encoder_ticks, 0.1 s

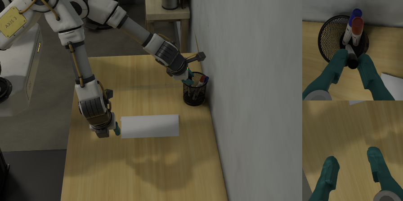R joints -18 44 -36 126 -100 -47 8, 389 -201 156, 13 36 -92, 99 -3 13, 40. L joints -20 78 -1 46 -41 43 35, 669 60 139, 45 33 -83, -10 -90 -41, 13. Torso joints 577. Camera 501 -1191 1175, 2 74 -67, 100 -4 -2
1846,2548,1643,3481,913,1517,2141,40,1823,2940,2036,2568,1581,2534,2451,13,577

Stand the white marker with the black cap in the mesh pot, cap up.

1846,2548,1643,3481,913,1517,2141,40,1823,2940,2036,2569,1580,2534,2451,30,577
